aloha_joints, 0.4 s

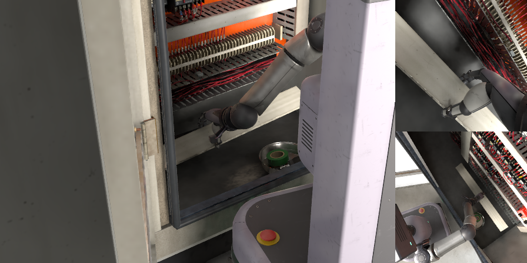R joints 101 -4 37 87 24 50 -50, 573 92 204, 36 4 -93, 91 22 36, 68, tips 13 -2 105, 20 79 105, 5 79 105, -9 37 47. Torso joints 151. Camera -789 563 1066, 82 -26 -51, -33 -94 -4
[1.769, -0.063, 0.641, 1.523, 0.424, 0.864, -0.873, 0.85, 0.013, -0.002, 0.105, 0.020, 0.079, 0.105, 0.005, 0.079, 0.105, -0.009, 0.037, 0.047, 0.151]

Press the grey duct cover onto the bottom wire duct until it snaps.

[1.716, -0.060, 0.604, 1.617, 0.068, 1.256, -0.661, 0.67, 0.014, 0.027, 0.104, 0.019, 0.065, 0.106, 0.005, 0.066, 0.104, -0.009, 0.037, 0.047, 0.151]
